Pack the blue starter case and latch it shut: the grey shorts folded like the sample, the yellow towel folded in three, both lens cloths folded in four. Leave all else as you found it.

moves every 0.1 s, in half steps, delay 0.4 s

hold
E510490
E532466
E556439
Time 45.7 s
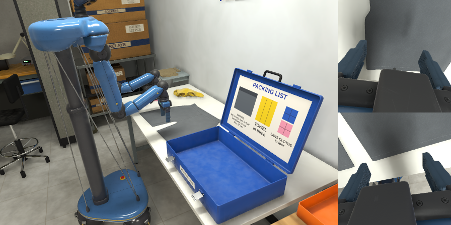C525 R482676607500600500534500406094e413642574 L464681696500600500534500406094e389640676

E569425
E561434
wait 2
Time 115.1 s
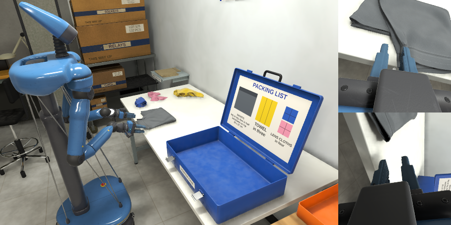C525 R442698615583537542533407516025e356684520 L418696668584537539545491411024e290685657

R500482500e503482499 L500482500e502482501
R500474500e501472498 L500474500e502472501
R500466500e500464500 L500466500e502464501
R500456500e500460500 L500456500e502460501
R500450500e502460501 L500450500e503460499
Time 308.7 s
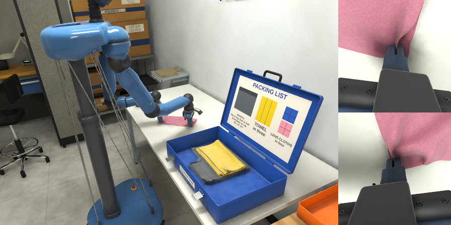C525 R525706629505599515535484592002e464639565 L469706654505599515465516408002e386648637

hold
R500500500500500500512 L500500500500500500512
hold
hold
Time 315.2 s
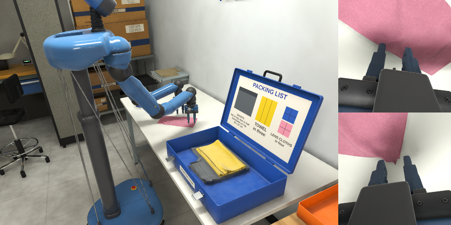C525 R527698629499600500600501491032e471645573 L511695662499600500400499498032e437650646

R499504502499518502500 L564514477500526500500
R499502502502512501500 L546508485500518500500
R497500501502508501500 L527504491500510500500
R498500499500504500500 L512502496501504498500
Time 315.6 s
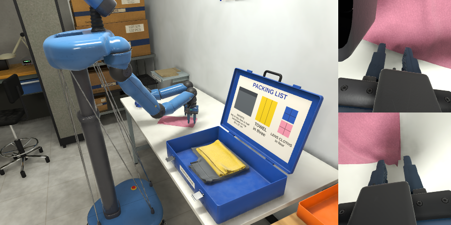C525 R527699629498600501597502475032e471644573 L526698659497600500402497521032e448642646

hold
hold
R500502500 L500502500
R500506500 L500506500
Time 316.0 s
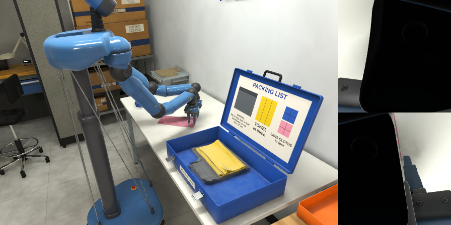C525 R527700630497600501593504464032e472644573 L537700655496600501407496535032e460633645

R498512499 L501510498
R498518499 L498516499
R498522499 L498520499
R500522500 L498524499
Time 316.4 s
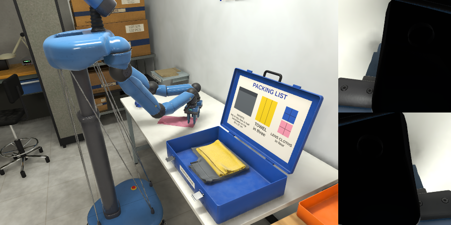C525 R527700629497600501593503464032e472644573 L537701655497600501406497535032e460633645

R501522498 L499522497
R501518498 L501518498
R500514500 L500514500
R500508500 L502506501
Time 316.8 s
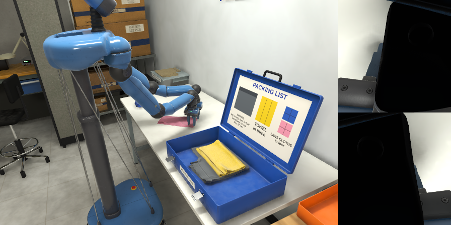C525 R527705629497600501593503464032e471644573 L537705655497600501406497535032e460632645

L500508500
hold
hold
R500508500500500500497 L500508500500500500497
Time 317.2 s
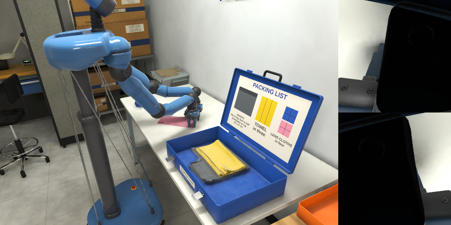C525 R527707629497600501593503464032e472644573 L537707654497600501406497535032e461631645

hold
R498508499498500499493 L497508501
R497508501 L497508501498500499496
R497510501500500500496 L495508502
R496510500 L495508502500500500496
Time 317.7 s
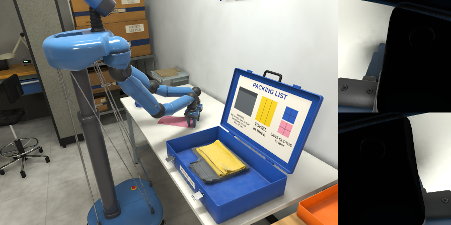C525 R527707629497600502593503464032e472644573 L537707654497600502406497535032e462631645

R494510500500500500496 L495508502
L495508502500500500496
R494510500 L492508503
R493510502 L493508502499500502497
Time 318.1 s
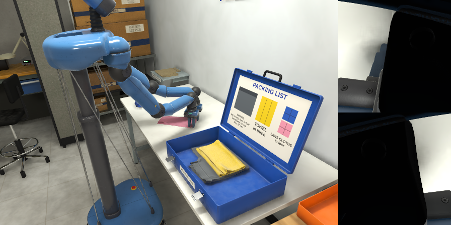C525 R527707630497600501593503464021e471644573 L536707655498600501406497535025e461632645

L495508502
R496510500
hold
hold
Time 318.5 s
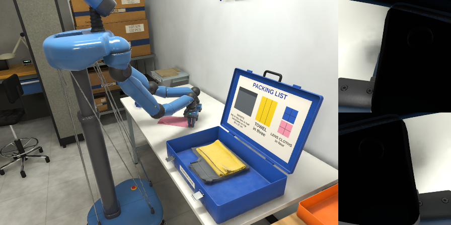C525 R526707630498600502593503464017e471645573 L536707655498600502406497535016e459633645

R498510499497500501496 L496508500500500500497
hold
L497508501
hold
R498510499500500500500
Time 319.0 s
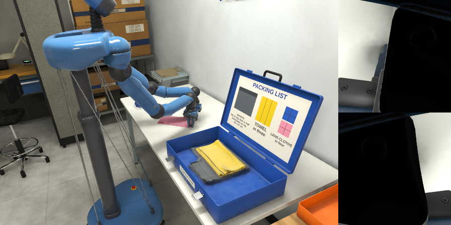C525 R526707630498600502593503464017e471644573 L535707655497600502406497535013e459634645

R498510499500500500497
hold
hold
R499510497500500500497 L497508501499500502497
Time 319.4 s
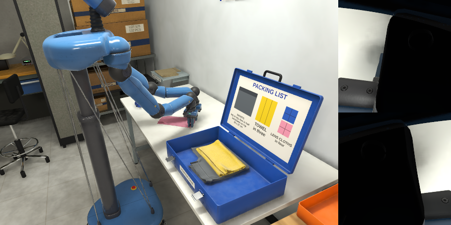C525 R525707630497600501593503465014e471644573 L535707655498600502406497535013e459634645

R498510499 L497508503499500502506
R496510499497500501497 L495508502
R496510500 L492510503500500500505
R496510500
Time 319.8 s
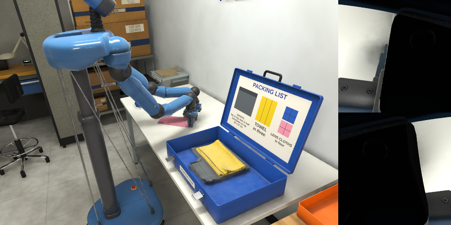C525 R525707630497600502593503465007e470645573 L535707655498600501406497535013e459634645

R494510500 L492510503499500502505
R494510500 L492510503
R494510500
L495510502
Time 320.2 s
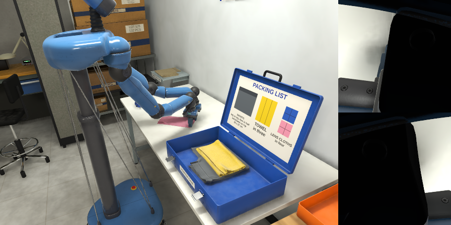C525 R525707630497600501593503465002e470645573 L535707655498600501406498535010e458635645

hold
hold
hold
hold
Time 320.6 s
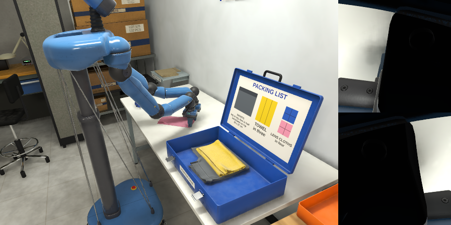C525 R524707631498600501594503465002e470645573 L534707655498600501406498535009e457635645

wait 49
R496508499 L495506502
R496504499 L495502502
R494496500 L495496502500500500500
R494488500498500499500 L494488504
R493480502 L492480503500500500505
R493476502 L493476502499500497505
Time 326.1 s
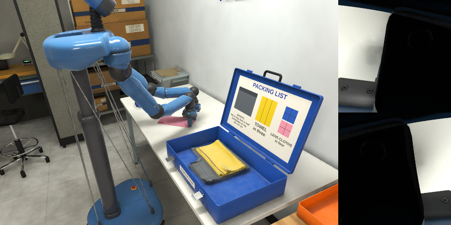C525 R524707631498600501594503465002e470645573 L533707656498600501406497535009e457635645

R493474502499500497500 L493474502
R493474502 L493474502500500500505
R495478502 L493478502500500500500
R497482503 L495482502
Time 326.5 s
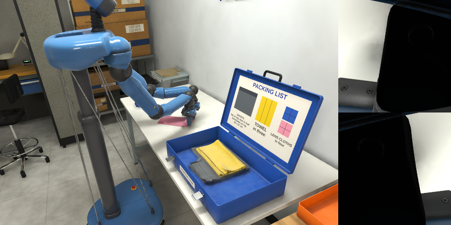C525 R522703631498600501594502465002e468646573 L532703656499600501406498535002e454638645

R497486503 L497488501
R497492501 L500492500
R498496499498500499500 L500494500
hold
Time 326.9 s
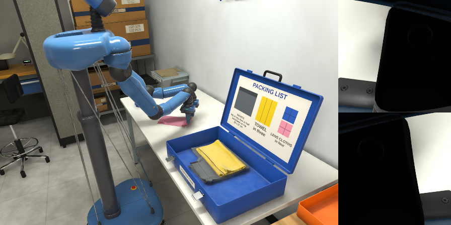C525 R521699631499600500594501465002e468646573 L531699657499600501406499535002e452639645

R500500500
hold
hold
R500492500e499494497 L498494499e497494501
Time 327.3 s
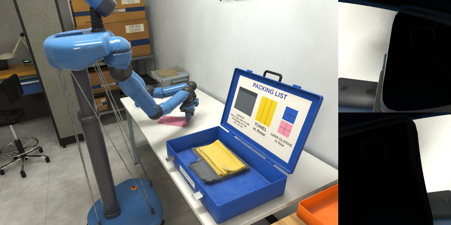C525 R521697632499600499594500465002e467646573 L531697657499600501406499535002e452640645

R500480500e499482497 L498482499e497482501
R498468499e498468499 L500468500e497468501
R498458499e498462499 L500456500e500460500
R500448500e500460500 L500448500e500460500
R500454500e500462500 L498456499e497462501
R500462500e500462500 L500462500e497462501
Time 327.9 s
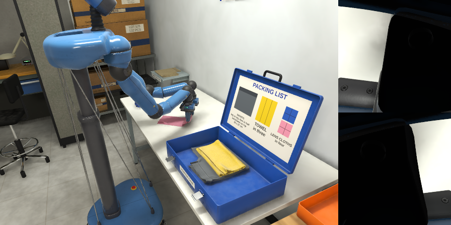C525 R521695632499600499594500465002e467644573 L531695657499600501406499535002e452638645

R500464500e498462499 L500462500e500462500
R500460500e500462500 L500460500e500462500
R498462499e499462497 L500462500e500462500
R498462499e499462497 L500462500e500462500
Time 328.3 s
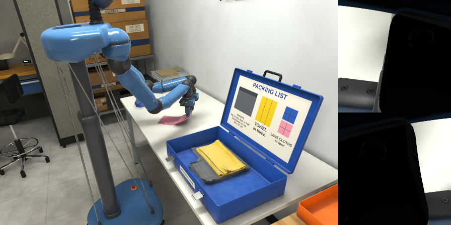C525 R521684632499600499594500465002e468633573 L530684657499600501406499535002e452627645

R500462500e500462500 L500462500e498462499
R500462500e500462500 L500462500e497462501
R500464500e499462497 L500462500e498462499
R500462500e499462497 L500462500e498462499
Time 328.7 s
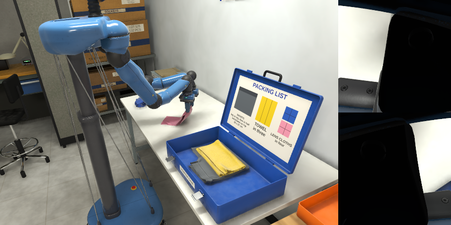C525 R521676632499600499594500465002e468625573 L531676657499600501406499535002e452619645

R500462500e499462497 L498462499e498462499
R500466500e499462497 L498466499e498462499
R498476499e499464497 L500476500e498464499
Re499482497 L500490500e500480500
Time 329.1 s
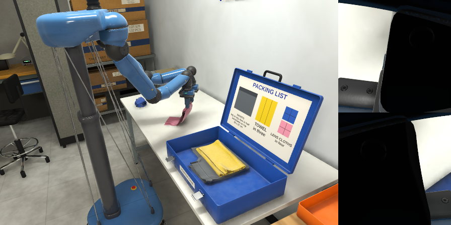C525 R521667632499600499594500465002e468616573 L531667657499600501406499535002e452610646

R500498500
hold
hold
hold
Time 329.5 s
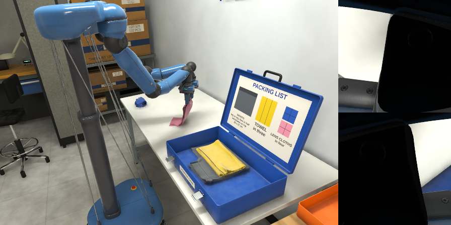C525 R521661632499600499594500465002e467609573 L531661657499600501406499535002e452603646

hold
hold
hold
R499494497501498498500 L499494497499500497500
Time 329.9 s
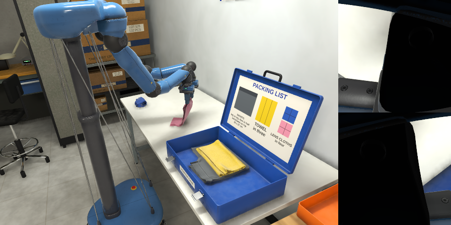C525 R521661632499600499594500465002e467610573 L531661657499600501406499535002e452603645

R500486496500498496500 L497486497498498495500
R498476489499494491500 L494476493498494493500
R497466484498490489500 L492466488498490489500
R496458481497488486500 L490458486497488486500
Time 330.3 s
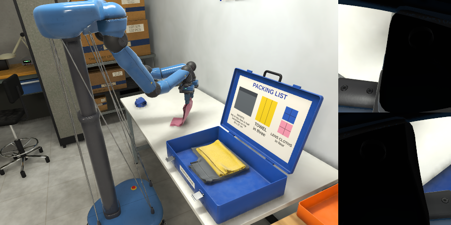C525 R521661631500600500594500465002e467610573 L531660657500600500406500535002e451604645

R498452478496488483500 L489454483496488483500
R500452477496488483500 L490452481496488483500
R502452477496486483500 L490452481496486483500
R504454478496486483500 L493452480496486483500
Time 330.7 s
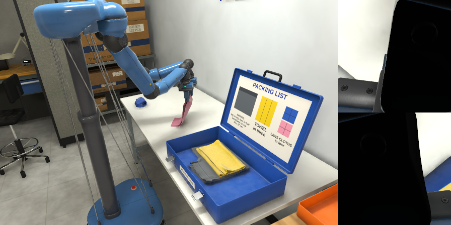C525 R521654628508600499595492472002e464612571 L529654655508600499405508529002e446608645

R505454476496488483500 L493454480496486483500
R507454477496486483500 L493454480496486483500
R507454477496486483500 L491454477496488483500
R509454478496486483500 L491456477497486484500
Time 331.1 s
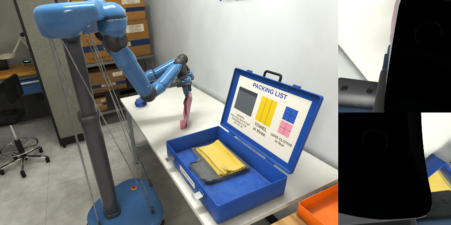C525 R521643623521598498596478482002e460615568 L527643650522598497404522518002e439612643

R511456476498486482500 L491456477497484484500
R511458476500482483500 L493456478498482482500
R513456477500478483500 L494456476500480483500
R515456478503478482500 L492456476502478484500
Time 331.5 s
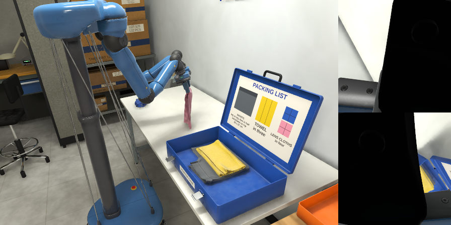C525 R523633618534594498594466493002e458616566 L525633645534594498406535508002e435615641

R514458475503478482500 L493458474505476482500
R514456475503478482500 L495458473505476482500
R516458476503476482500 L494458472502476484500
R518458475503476482500 L494458470502478484500
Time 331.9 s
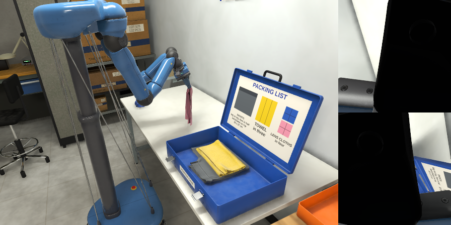C525 R526623613546589505588454506002e456618561 L524623640546589504412547494002e431616638

R516460474503478482500 L494460470505478482500
R515464478504480484500 L495464473504478484500
R513470482503482486500 L497470475501482485500
R510478485502488490500 L498480482502488490500
